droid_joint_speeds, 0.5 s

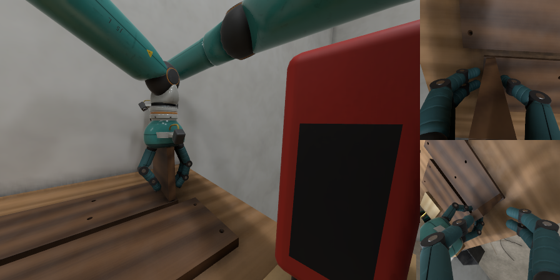R joints 124 42 -109 39 140 -98 54, 607 -168 140, -34 22 -91, 74 -53 -41, 54, tips 0 -36 145, 12 35 147, -12 35 146. L joints 137 9 -113 63 -52 64 158, 493 -148 51, 0 0 -100, -1 100 0, 31, tips 0 24 145, 12 -24 147, -12 -23 146. Torso joints 392. Base. Camera 173 -52 197, 82 -56 -14, -57 -83 0

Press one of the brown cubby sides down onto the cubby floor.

[-0.04, -0.02, 0.01, -0.02, -0.02, 0.02, -0.02, 0.57, 0.000, 0.000, 0.000, 0.000, 0.000, 0.000, 0.000, 0.000, 0.000, -0.04, -0.03, -0.02, -0.03, -0.02, -0.02, -0.01, 0.75, 0.000, 0.000, 0.000, 0.000, 0.000, 0.000, 0.000, 0.000, 0.000, -0.001, 0.000, 0.000, 0.000]
